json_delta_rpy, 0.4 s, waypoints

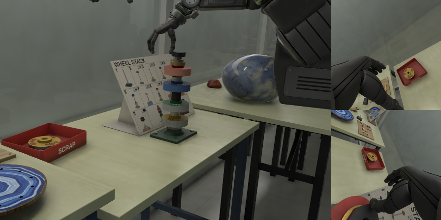R 527 -375 1061, -1 0 -100, 84 54 0, 50, tips 24 14 103, 17 77 105, 4 77 105, -10 76 102, -23 78 91. L 567 -50 1225, 0 0 -100, -100 0 0, 81, tips 13 10 103, 18 -89 104, 3 -90 105, -11 -90 102, -24 -88 86. Base. Camera 115 875 1207, 29 -92 -27, -95 -31 5

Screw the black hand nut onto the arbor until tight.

{"right": {"position": {"x": -39.0, "y": -10.3, "z": -3.9}, "rotation": {"roll": 0.0, "pitch": -0.1, "yaw": 7.0}, "grip": 0.82, "thumb": {"thumb_x": -19.4, "thumb_y": -17.7, "thumb_z": -1.2}, "index": {"index_x": 0.2, "index_y": 0.3, "index_z": 0.0}, "middle": {"middle_x": -0.4, "middle_y": 0.2, "middle_z": 0.0}, "ring": {"ring_x": 0.1, "ring_y": 0.0, "ring_z": -0.2}, "little": {"little_x": 0.1, "little_y": 0.3, "little_z": 0.3}}, "left": {"position": {"x": -1.2, "y": -3.3, "z": 0.6}, "rotation": {"roll": 0.1, "pitch": -0.1, "yaw": 0.0}}, "base": {"forward": 0.3, "left": -0.4, "turn_left": -0.1}}
